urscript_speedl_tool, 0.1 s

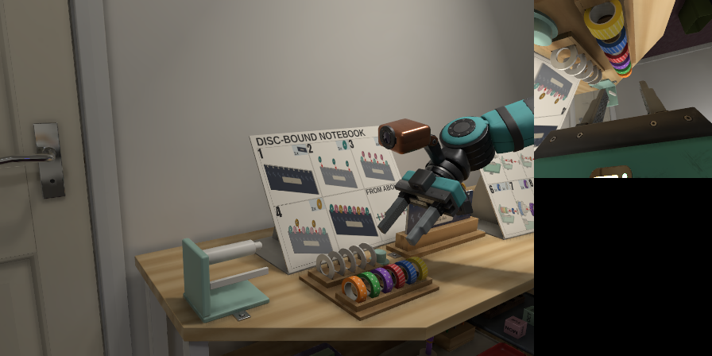R 236 254 679, -66 65 -38, 50 0 -87, 56. Base. Camera 371, 0 22 97, 100 0 0

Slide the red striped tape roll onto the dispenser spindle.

speedl(in_tool([0.036, -0.007, 0.031, 0.00, 0.00, 0.00]), a=5)
rq_move(126)
set_base([0.000, 0.000, 0.00])
